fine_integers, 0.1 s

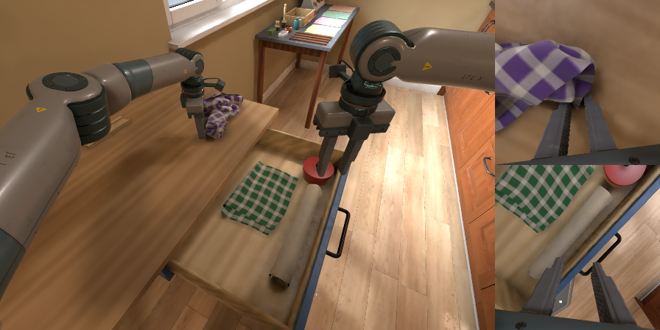R 477 -239 988, 0 0 -100, 1 -100 0, 41. L 815 90 854, 7 0 -100, -100 0 -7, 20. Base. Head -6 46. Camera 137 -9 1377, 69 -7 -72, -10 -100 0
47707,-23939,98792,-31399,-84,8,4094,81536,8990,85405,-21896,21840,-775,1971,0,0,0,-987,8004

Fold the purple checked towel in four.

47708,-23915,98799,-31400,-85,7,4094,81623,8988,85395,-21894,21841,-788,1371,-1,0,-6,-987,7987
